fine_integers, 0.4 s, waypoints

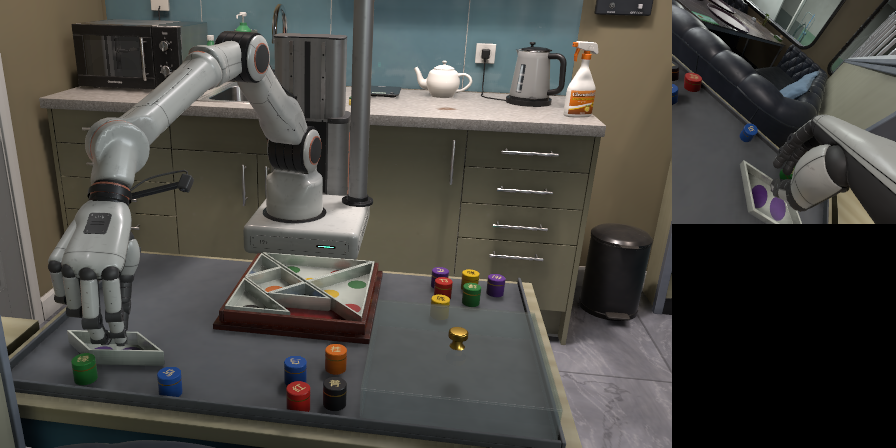R 833 -118 855, 4 1 -100, 99 13 4, 15, tips 21 48 177, 34 85 178, 9 85 178, -14 57 94, -30 55 84. Base. Camera 1637 336 1363, -93 -13 -36, -15 99 2
83272,-11802,85529,20479,23423,521,1549,2118,4796,17671,3360,8484,17783,930,8466,17760,-1435,5712,9396,-3031,5526,8447,0,0,0

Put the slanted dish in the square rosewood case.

83246,-11772,84183,20463,23377,518,1585,2126,4750,17673,3359,8489,17782,933,8471,17762,-1442,5718,9389,-2991,5519,8454,3,-1,0
